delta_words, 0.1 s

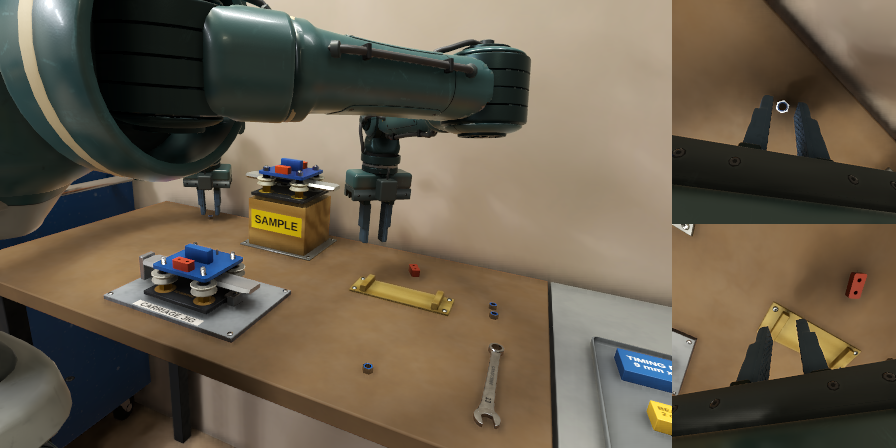R 85 273 761, -1 100 0, 94 1 33, 27. L -305 340 1074, -2 98 20, 100 0 10, 24. Base. Camera 365, 2 32 95, 100 -6 0

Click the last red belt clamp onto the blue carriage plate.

R right 50 down 12 away 22 cw 8 L right 0
